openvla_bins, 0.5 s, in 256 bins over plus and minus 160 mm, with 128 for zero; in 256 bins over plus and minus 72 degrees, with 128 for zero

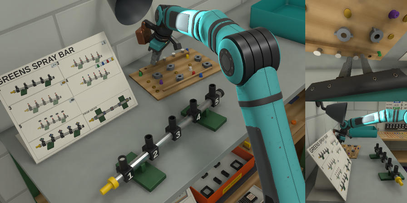R 11 -180 1430, -21 65 73, -49 58 -66, 27. Base. Camera 782, -10 -79 -61

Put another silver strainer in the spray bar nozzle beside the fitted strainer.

127 122 123 128 128 128 29 128 128 128
